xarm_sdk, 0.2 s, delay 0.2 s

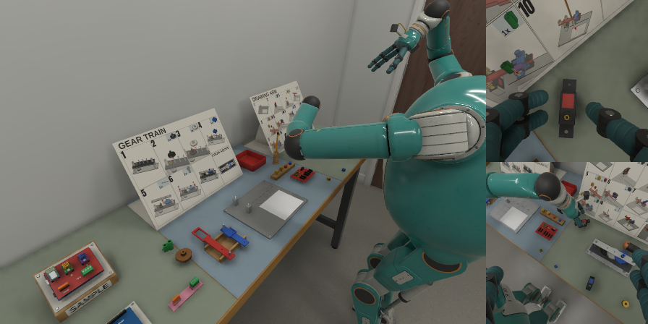R 286 -199 407, 45 44 -78, 61 -79 -9, 126, tips 0 -75 146, 12 74 147, -12 74 147. L 536 -50 68, 34 -24 -91, -68 -73 -6, 38, tips 0 28 146, 12 -27 147, -12 -27 147. Base. Camera 30 897 589, 57 -64 -51, -76 -65 -2
right.set_servo_cartesian([286.3, -198.8, 407.1, -173.2, -38.4, 33.3])
right.set_gripper_position(850)
right.move_thumb(0.0, -74.9, 145.6)
right.move_index(11.5, 73.6, 146.7)
right.move_middle(-11.5, 73.6, 146.7)
left.set_servo_cartesian([536.5, -50.3, 68.2, -176.0, -24.4, -44.6])
left.set_gripper_position(254)
left.move_thumb(0.0, 27.8, 145.6)
left.move_index(11.5, -26.9, 146.8)
left.move_middle(-11.5, -26.9, 146.8)
base.move(0.0, 0.0, 0.0)

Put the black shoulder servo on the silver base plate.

right.set_servo_cartesian([286.4, -198.8, 407.0, -173.2, -38.4, 33.3])
left.set_servo_cartesian([536.1, -50.2, 34.2, -176.1, -24.6, -44.2])
left.set_gripper_position(257)
left.move_thumb(0.0, 28.1, 146.0)
left.move_index(11.5, -27.2, 146.8)
left.move_middle(-11.5, -27.2, 146.8)
